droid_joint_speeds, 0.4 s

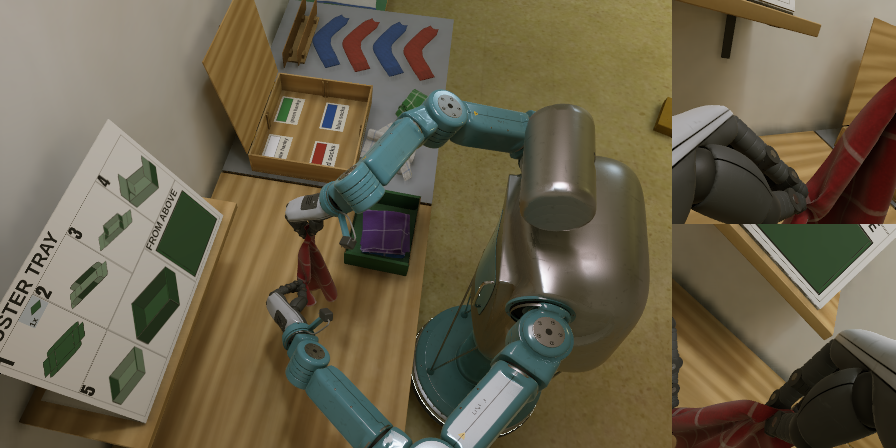R joints 124 -15 -87 54 75 -92 67, 552 115 354, -1 -7 -100, 100 -1 -1, 0, tips 14 44 123, 22 50 126, 2 48 126. L joints 101 65 -100 99 139 -27 13, 558 189 235, -12 -83 -54, -99 14 0, 0, tips 16 -42 123, 22 -48 125, 6 -43 123. Torso joints 254. Base. Camera 360 612 1256, 13 -50 -85, -97 -25 0

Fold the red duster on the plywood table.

[0.07, -0.14, 0.01, -0.29, 0.01, -0.03, -0.20, 1.00, 0.000, 0.000, 0.000, 0.000, 0.000, 0.000, 0.000, 0.000, 0.000, -0.62, -0.09, 0.54, -0.06, 0.31, 0.06, -0.27, 0.99, 0.000, 0.000, 0.000, 0.000, 0.000, 0.000, 0.000, 0.000, 0.000, 0.001, 0.000, 0.000, 0.000]
